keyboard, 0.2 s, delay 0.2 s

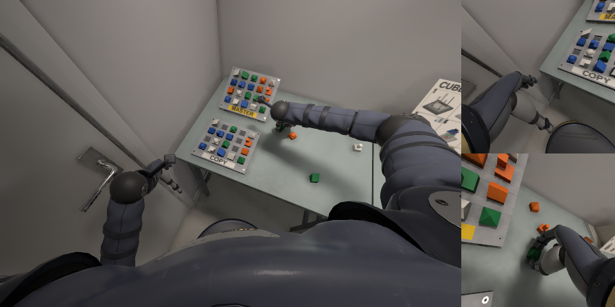R 239 630 489, 0 100 0, 71 0 70, 28, tips 15 26 124, 24 70 125, 7 69 125, -10 40 66, -22 39 60. L -204 560 209, 33 94 1, 52 -17 -84, 96, tips 15 12 123, 21 -106 124, 4 -106 125, -13 -107 122, -28 -104 102. Base. Camera 652, 0 88 48, 100 0 0

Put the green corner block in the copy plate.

R> x18 thumb 1 8 -2 middle -1 1 -1 ring 0 0 -2 little 1 0 -1
